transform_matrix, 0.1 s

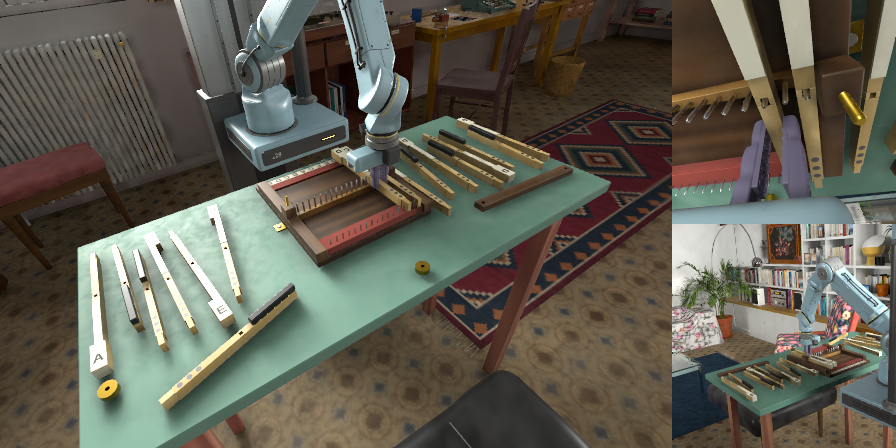R 556 55 53, 0 0 -100, 2 100 0, 11. Base. Camera 1089 -361 479, -68 37 -63, 53 85 -8
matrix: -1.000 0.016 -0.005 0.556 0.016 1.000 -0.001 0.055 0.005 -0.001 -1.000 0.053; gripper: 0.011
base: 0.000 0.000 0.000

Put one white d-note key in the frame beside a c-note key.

matrix: -1.000 0.016 -0.005 0.556 0.016 1.000 -0.001 0.055 0.005 -0.001 -1.000 0.050; gripper: 0.000
